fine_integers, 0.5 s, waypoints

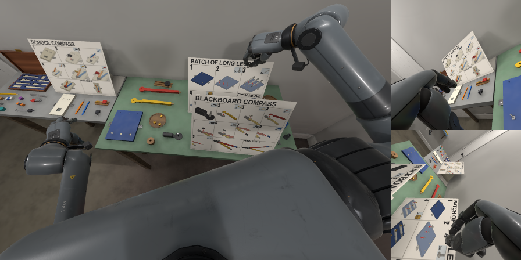R 499 -380 338, 39 -15 -91, 60 79 13, 0, tips 24 40 123, 24 57 123, 6 34 83, -12 31 78. L 499 383 175, 39 15 -91, -89 -19 -42, 96, tips 17 13 122, 29 -106 123, 6 -107 125, -18 -107 121. Base. Head -18 63. Camera 110 -20 676, 44 -14 -89, -31 -95 0
49893,-38006,33764,9009,25542,-134,0,2419,4047,12310,2446,5742,12340,560,3429,8307,-1200,3074,7796,49916,38320,17524,-21496,17110,-3066,9600,1693,1265,12196,2906,-10600,12348,560,-10693,12458,-1799,-10701,12100,0,0,0,-3152,10939

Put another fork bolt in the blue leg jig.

50046,-37878,33727,8946,25517,-161,0,2437,4292,12228,2452,5508,12274,560,3358,8378,-1198,3071,7784,49801,38475,17505,-21538,17117,-3076,9600,1683,1261,12196,2905,-10594,12350,560,-10686,12460,-1800,-10705,12098,165,14,1739,-3152,10939
